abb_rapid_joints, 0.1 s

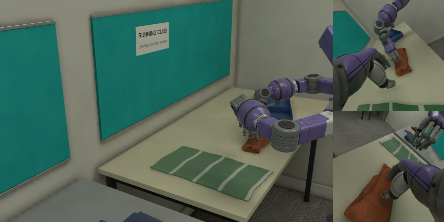R joints 117 24 -94 80 117 -59 -57, 522 26 47, 0 0 -100, -21 98 0, 48, tips 15 15 124, 21 78 125, 4 79 126, -13 78 122. L joints 110 71 -73 106 118 -57 -42, 499 207 148, 7 -18 -98, -36 91 -19, 45, tips 15 -17 124, 21 -76 126, 4 -77 125, -12 -77 122. Torso joints 345. Base. Camera -242 1672 823, 60 -72 -34, -77 -64 -2
T_ROB_R: MoveAbsJ [116.5,24.4,-93.7,80.0,116.6,-59.3,-56.5], vmax, fine, tool0;
T_ROB_R: g_MoveTo 48.0;
T_ROB_R: Set_thumb [15.1,15.4,124.5];
T_ROB_R: Set_index [20.9,78.2,125.1];
T_ROB_R: Set_middle [3.8,78.6,125.5];
T_ROB_R: Set_ring [-12.9,78.5,121.8];
T_ROB_L: MoveAbsJ [109.8,70.9,-73.1,105.6,117.6,-57.4,-42.2], vmax, fine, tool0;
T_ROB_L: g_MoveTo 44.5;
T_ROB_L: Set_thumb [15.2,-16.9,124.5];
T_ROB_L: Set_index [20.8,-76.2,125.6];
T_ROB_L: Set_middle [3.9,-76.7,125.4];
T_ROB_L: Set_ring [-12.5,-76.8,121.6];
Set_torso [345.4];
Set_base [0.0,0.0,0.0];

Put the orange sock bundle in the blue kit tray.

T_ROB_R: MoveAbsJ [114.2,23.6,-94.9,78.8,115.5,-56.8,-57.7], vmax, fine, tool0;
T_ROB_R: g_MoveTo 48.5;
T_ROB_R: Set_thumb [15.1,15.0,124.7];
T_ROB_R: Set_middle [4.5,78.7,125.0];
T_ROB_L: MoveAbsJ [109.8,71.0,-73.0,105.5,117.8,-57.4,-42.3], vmax, fine, tool0;
T_ROB_L: Set_thumb [15.2,-17.1,124.5];
T_ROB_L: Set_index [20.9,-76.7,125.8];
T_ROB_L: Set_middle [3.8,-76.9,125.4];
T_ROB_L: Set_ring [-12.3,-77.3,121.8];
Set_base [0.0,-0.1,0.0];
